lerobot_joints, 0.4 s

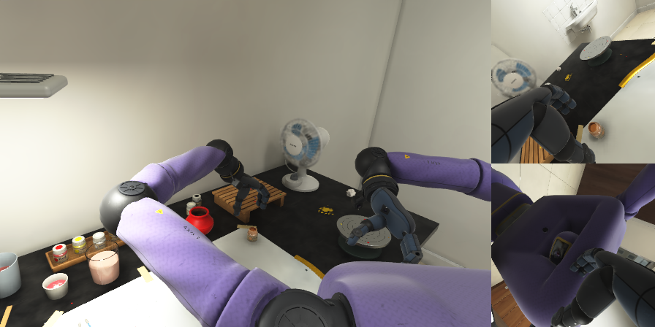R joints 123 -1 -89 84 -8 93 7, 320 97 981, -68 63 -37, -62 -77 -17, 70, tips 17 -3 105, 26 83 107, 7 83 107. L joints -50 120 70 90 118 -56 -29, 629 317 866, 0 0 -100, -62 78 0, 70, tips 17 3 105, 26 -83 107, 7 -83 107. Torso joints 133. Camera -95 322 1307, 92 2 -39, 4 -100 6
{"right_j1.pos": 123.1, "right_j2.pos": -0.7, "right_j3.pos": -89.2, "right_j4.pos": 84.5, "right_j5.pos": -8.4, "right_j6.pos": 92.7, "right_j7.pos": 6.5, "right_grip.pos": 85, "right_thumb_x.pos": 16.6, "right_thumb_y.pos": -2.6, "right_thumb_z.pos": 105.4, "right_index_x.pos": 26.3, "right_index_y.pos": 82.9, "right_index_z.pos": 106.6, "right_middle_x.pos": 7.2, "right_middle_y.pos": 82.9, "right_middle_z.pos": 106.6, "left_j1.pos": -49.5, "left_j2.pos": 119.9, "left_j3.pos": 70.0, "left_j4.pos": 89.8, "left_j5.pos": 117.7, "left_j6.pos": -56.1, "left_j7.pos": -29.0, "left_grip.pos": 85, "left_thumb_x.pos": 16.7, "left_thumb_y.pos": 2.5, "left_thumb_z.pos": 105.4, "left_index_x.pos": 26.3, "left_index_y.pos": -83.0, "left_index_z.pos": 106.6, "left_middle_x.pos": 7.2, "left_middle_y.pos": -83.0, "left_middle_z.pos": 106.6, "t1.pos": 132.9}

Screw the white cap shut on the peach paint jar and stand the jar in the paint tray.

{"right_j1.pos": 117.4, "right_j2.pos": -1.1, "right_j3.pos": -91.9, "right_j4.pos": 82.2, "right_j5.pos": 14.9, "right_j6.pos": 86.6, "right_j7.pos": 27.4, "right_grip.pos": 85, "right_thumb_x.pos": 16.9, "right_thumb_y.pos": -2.2, "right_thumb_z.pos": 105.4, "right_index_x.pos": 26.3, "right_index_y.pos": 83.2, "right_index_z.pos": 106.6, "right_middle_x.pos": 7.2, "right_middle_y.pos": 83.2, "right_middle_z.pos": 106.6, "left_j1.pos": -51.0, "left_j2.pos": 123.7, "left_j3.pos": 65.6, "left_j4.pos": 85.5, "left_j5.pos": 122.9, "left_j6.pos": -52.2, "left_j7.pos": -36.5, "left_grip.pos": 85, "left_thumb_x.pos": 17.0, "left_thumb_y.pos": 2.2, "left_thumb_z.pos": 105.4, "left_index_x.pos": 26.3, "left_index_y.pos": -83.2, "left_index_z.pos": 106.6, "left_middle_x.pos": 7.2, "left_middle_y.pos": -83.2, "left_middle_z.pos": 106.6, "t1.pos": 132.0}
